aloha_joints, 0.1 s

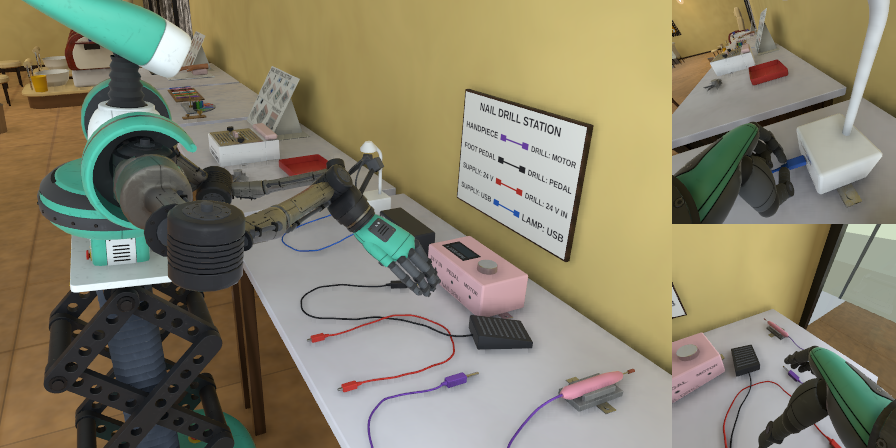R joints 88 87 -89 131 -139 80 -55, 468 -357 174, 39 17 -91, 42 -91 0, 96, tips 15 -12 123, 21 106 124, 4 106 125, -13 107 122, -28 104 102. L joints 42 11 -27 72 -21 -94 116, 630 262 30, 43 4 -90, 4 -100 -2, 1, tips 16 -34 106, 18 -56 109, 7 -45 64, -10 -42 57, -22 -41 51. Torso joints 263. Base. Camera -4 -1155 686, 35 84 -41, 92 -39 -1
[0.728, 0.185, -0.471, 1.256, -0.368, -1.642, 2.032, 0.01, 0.016, -0.034, 0.106, 0.018, -0.056, 0.109, 0.007, -0.045, 0.064, -0.010, -0.042, 0.057, -0.022, -0.041, 0.051, 1.531, 1.515, -1.558, 2.293, -2.431, 1.394, -0.964, 1.00, 0.015, -0.012, 0.123, 0.021, 0.106, 0.124, 0.004, 0.106, 0.125, -0.013, 0.107, 0.122, -0.028, 0.104, 0.102, 0.263, 0.000, 0.000, 0.000]

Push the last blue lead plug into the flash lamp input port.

[0.786, 0.140, -0.463, 1.149, -0.391, -1.649, 2.089, 0.00, 0.020, -0.053, 0.094, 0.023, -0.036, 0.094, 0.007, -0.045, 0.063, -0.010, -0.043, 0.057, -0.022, -0.041, 0.051, 1.531, 1.510, -1.558, 2.286, -2.430, 1.392, -0.966, 1.00, 0.015, -0.012, 0.123, 0.021, 0.106, 0.124, 0.004, 0.106, 0.125, -0.013, 0.107, 0.122, -0.028, 0.104, 0.102, 0.263, 0.000, 0.000, 0.000]
